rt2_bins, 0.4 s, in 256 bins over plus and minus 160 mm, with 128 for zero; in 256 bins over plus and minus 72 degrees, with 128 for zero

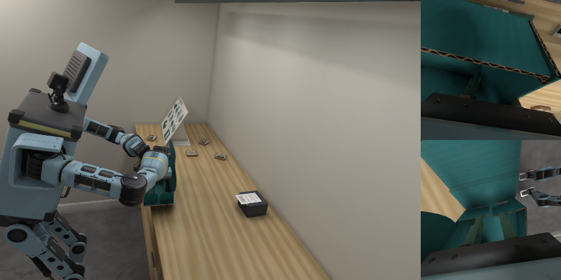R 491 -108 929, -1 0 -100, -100 7 1, 36. L 534 88 881, 53 -4 -85, 7 100 -1, 43. Base. Camera 284 -1270 1754, 33 85 -41, 94 -32 10

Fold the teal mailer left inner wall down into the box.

0 128 128 128 128 128 128 175 128 135 131 128 128 128 207 128 128 128
